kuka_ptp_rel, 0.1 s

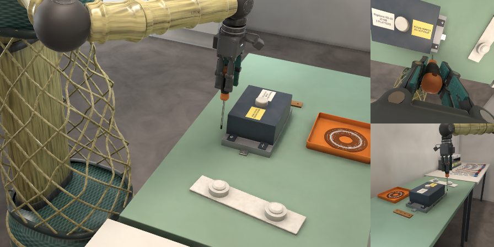R joints 83 43 88 107 -96 -87 -113, 704 -141 1024, -3 -2 -100, -6 -100 2, 31. Torso joints 802. Camera 1088 -1362 1701, -32 78 -54, 92 40 3

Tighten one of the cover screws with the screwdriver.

PTP_REL {A1 0.72, A2 0.00, A3 -0.20, A4 -0.80, A5 0.21, A6 0.43, A7 -7.84}
GRIP(21.1)
SET_torso({t1 -2.7})
